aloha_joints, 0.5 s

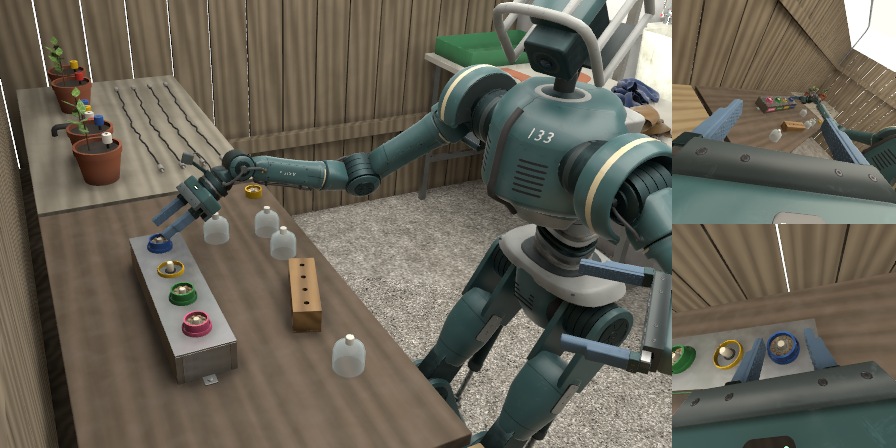R joints 41 26 -10 66 -143 47 -11, 719 -369 110, 85 9 -52, 10 -99 0, 54. L joints -9 53 55 103 -51 82 -28, 368 435 359, 63 -78 -7, -72 -61 32, 110. Torso joints 398. Base. Camera 925 881 825, -39 -78 -50, -90 42 4
[-0.156, 0.928, 0.959, 1.792, -0.890, 1.432, -0.483, 1.00, 0.719, 0.461, -0.168, 1.147, -2.492, 0.824, -0.197, 0.49, 0.398, 0.000, 0.000, 0.000]

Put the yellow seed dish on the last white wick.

[-0.156, 0.928, 0.959, 1.791, -0.890, 1.432, -0.484, 1.00, 0.428, 0.596, 0.030, 1.496, -2.572, 0.945, -0.004, 0.54, 0.398, 0.000, 0.000, 0.000]
